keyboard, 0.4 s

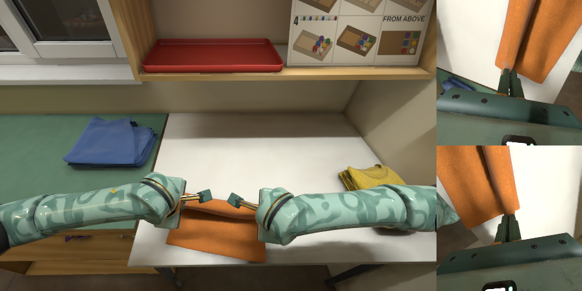R 122 503 224, 6 91 41, 13 -41 90, 4. L -106 499 251, 4 92 40, -11 40 -91, 4. Base. Head 0 46. Camera 1360, 0 72 70, 100 0 0

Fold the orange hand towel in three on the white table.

R> a2 f14 s21 i2 z2 L> a2 f14 s22 i2 z2
